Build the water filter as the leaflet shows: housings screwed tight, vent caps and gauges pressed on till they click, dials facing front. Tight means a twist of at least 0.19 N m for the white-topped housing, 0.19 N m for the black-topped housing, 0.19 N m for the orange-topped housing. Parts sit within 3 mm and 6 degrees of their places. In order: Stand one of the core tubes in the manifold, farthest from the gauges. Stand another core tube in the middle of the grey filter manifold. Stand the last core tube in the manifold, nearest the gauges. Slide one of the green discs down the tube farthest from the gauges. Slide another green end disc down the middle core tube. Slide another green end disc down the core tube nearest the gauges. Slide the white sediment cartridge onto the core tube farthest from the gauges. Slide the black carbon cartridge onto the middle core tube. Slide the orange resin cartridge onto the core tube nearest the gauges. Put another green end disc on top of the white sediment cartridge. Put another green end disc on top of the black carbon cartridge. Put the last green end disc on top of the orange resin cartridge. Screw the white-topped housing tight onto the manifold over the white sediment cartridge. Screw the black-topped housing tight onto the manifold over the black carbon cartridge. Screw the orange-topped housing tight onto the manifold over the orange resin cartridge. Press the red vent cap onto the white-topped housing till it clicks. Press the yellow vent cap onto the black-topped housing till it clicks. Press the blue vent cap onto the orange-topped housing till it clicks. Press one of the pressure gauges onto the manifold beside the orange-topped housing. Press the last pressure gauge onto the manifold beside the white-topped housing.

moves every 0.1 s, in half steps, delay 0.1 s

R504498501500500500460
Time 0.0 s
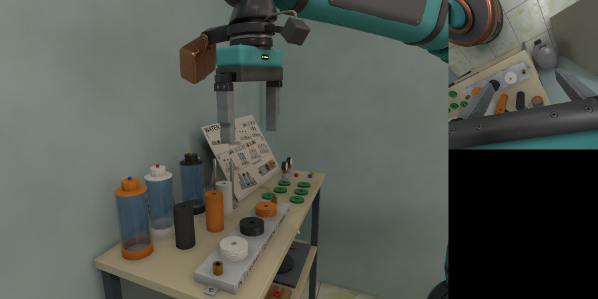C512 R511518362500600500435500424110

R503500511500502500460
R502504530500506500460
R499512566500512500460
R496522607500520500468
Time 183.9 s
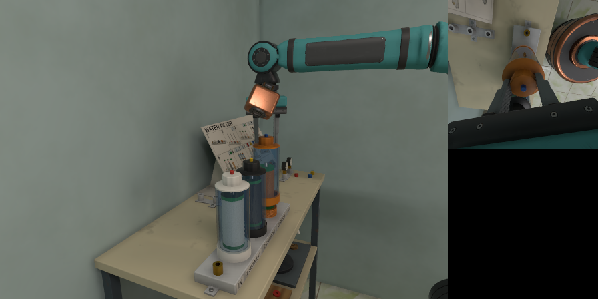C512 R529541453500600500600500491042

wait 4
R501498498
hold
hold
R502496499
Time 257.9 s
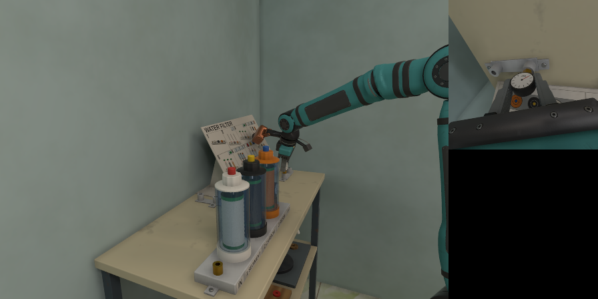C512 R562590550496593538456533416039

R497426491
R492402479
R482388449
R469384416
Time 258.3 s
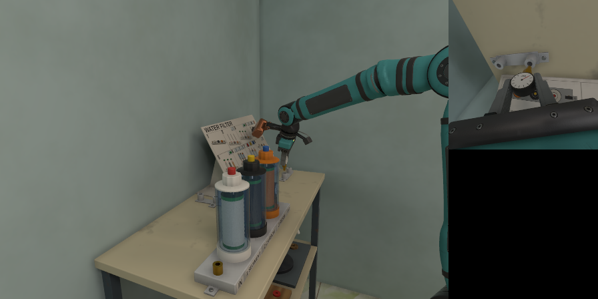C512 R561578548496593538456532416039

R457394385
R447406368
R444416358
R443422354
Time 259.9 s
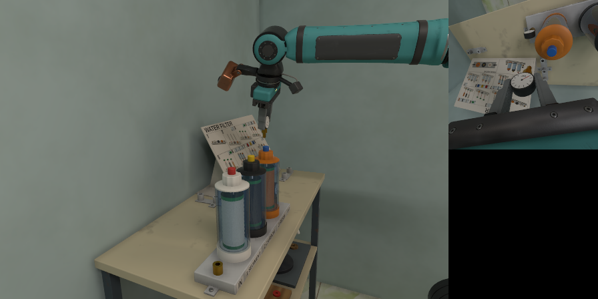C512 R528528462496592538456533416039

R441444347
R440452343498498499500
R439464340
R437478340
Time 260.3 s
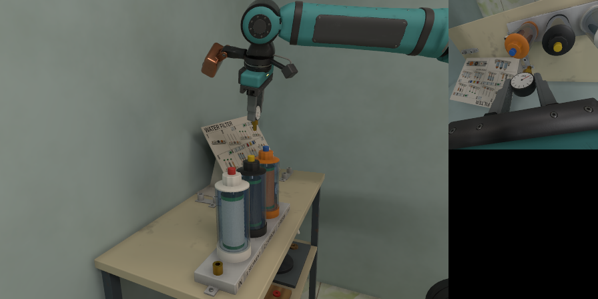C512 R518518438496592538456533416039

R439496340
R439516340
R441542345
R443566354
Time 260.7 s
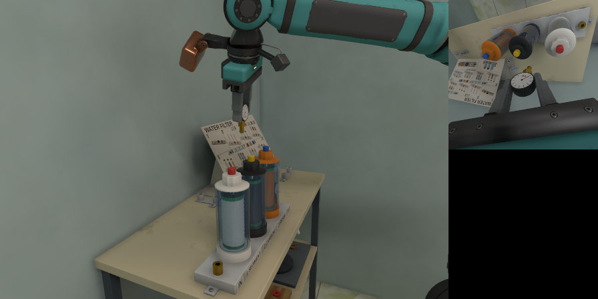C512 R508516412496592538457533416039

R448594372
R453618390
R462638416
R468654438
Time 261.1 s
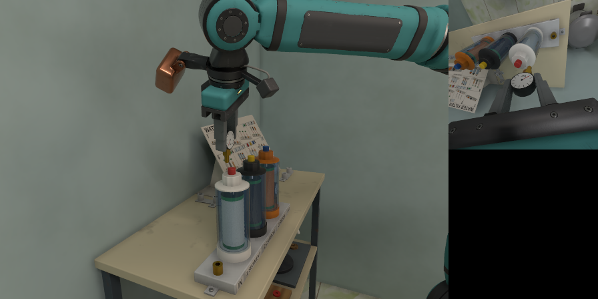C512 R499529390496592538457533416039

R477664464
R482666482
R490656499
R493638508
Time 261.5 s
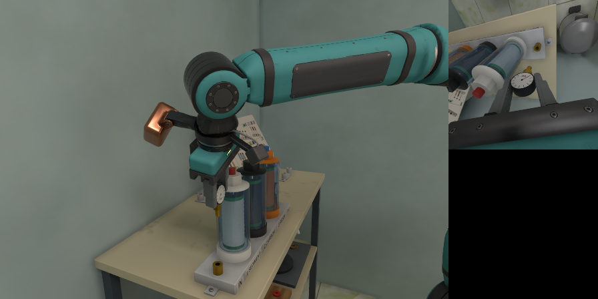C512 R494555382497592538457533416039

R499604512
R499572510
R503538505
R503516503
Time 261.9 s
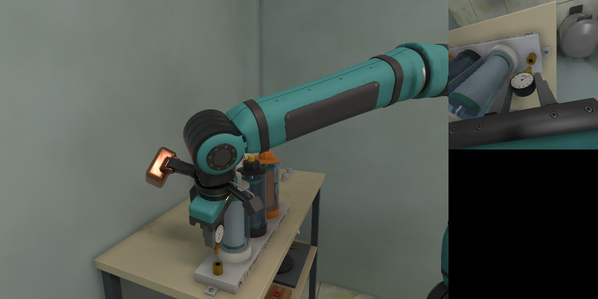C512 R493575384497593538457533416039

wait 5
R504496501
hold
hold
R504500501
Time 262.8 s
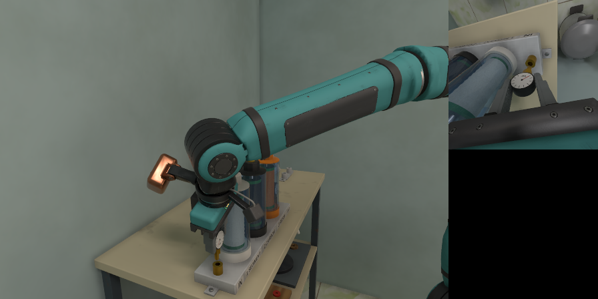C512 R493577384496593538457533416039

R504506501
R504514501
R504524501
R504532501
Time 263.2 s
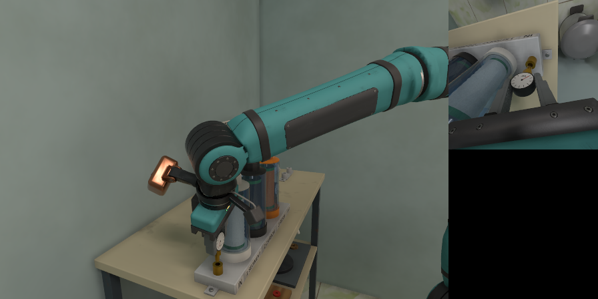C512 R493579384496593538457533416039

R504536501
R502534501
R502530501
R502520501
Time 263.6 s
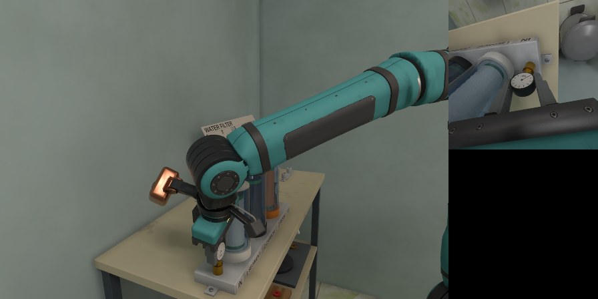C512 R493585384496592538457533416039

hold
R502512501
R502502501
R502496501
R502490501
R502488501
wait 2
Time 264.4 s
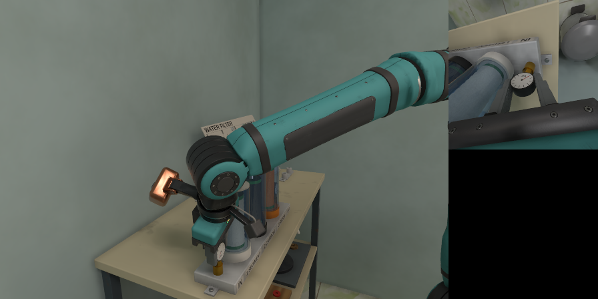C512 R493585384496592538457533416039

R502488501499500502510
R502488501499500502508
hold
hold
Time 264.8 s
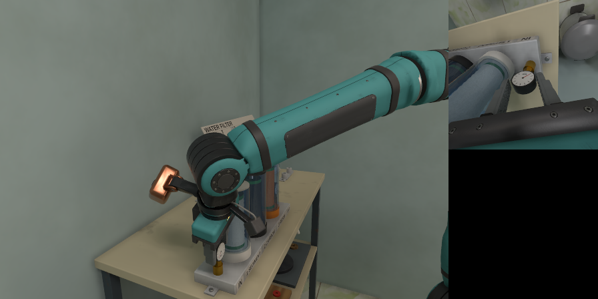C512 R493583385496593538457532416047

R502496499
R504486495
R505470489
R506448479
R511432470
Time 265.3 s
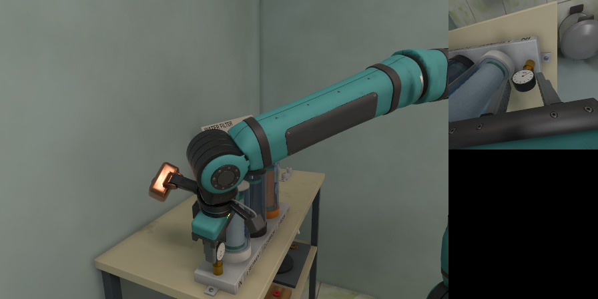C512 R494581384496593538457532416047

R526418455
R543410446500500500533
R556416444
R559428447
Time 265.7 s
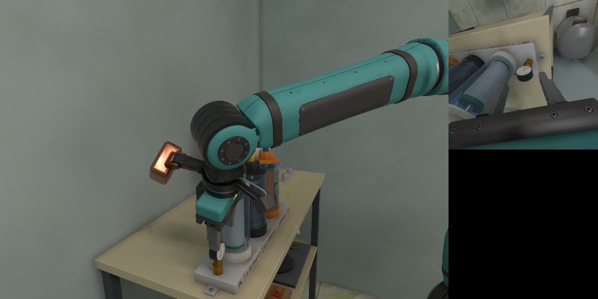C512 R498568376496592538457532416066

R550450458
R536468471501500498500
R521482485
hold
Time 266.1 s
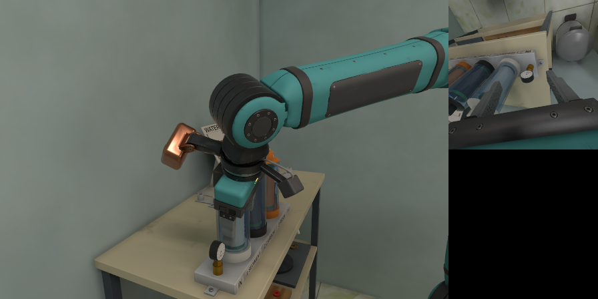C512 R505560370496592538457533416080

hold
R504496499
hold
hold
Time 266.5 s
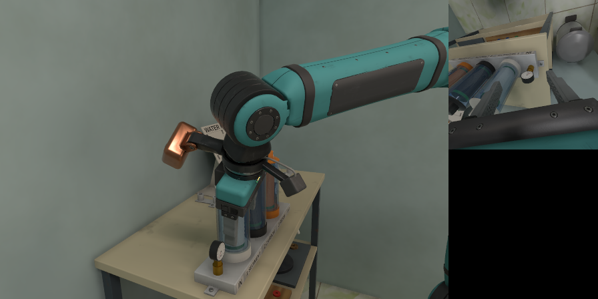C512 R506560369496592538457533416080

hold
hold
hold
hold
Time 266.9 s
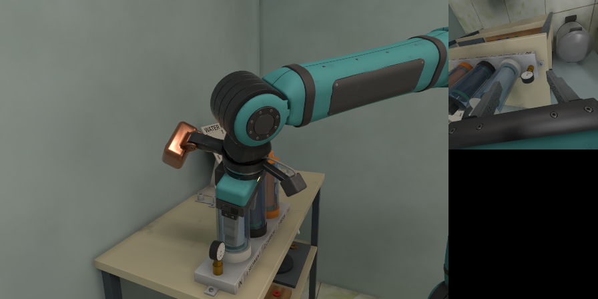C512 R506560369496592538457533416080

done
